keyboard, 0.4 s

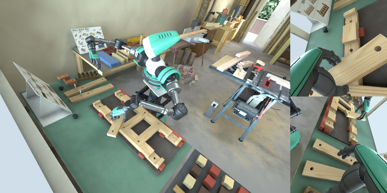R -332 682 1143, 0 100 -1, 53 -1 -85, 93, tips 15 -7 124, 24 101 126, 6 101 125, -10 40 66, -21 39 60. L -55 756 611, 7 99 -7, 97 -9 -23, 51, tips 15 -14 124, 24 -81 125, 6 -80 125, -10 -43 56, -22 -42 51. Base. Camera 849, 11 65 75, 99 -16 0

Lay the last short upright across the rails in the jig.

R> x1 L> d4 w78 e16 l2 x15 thumb 0 3 2 index 0 -2 1 middle 0 -1 1
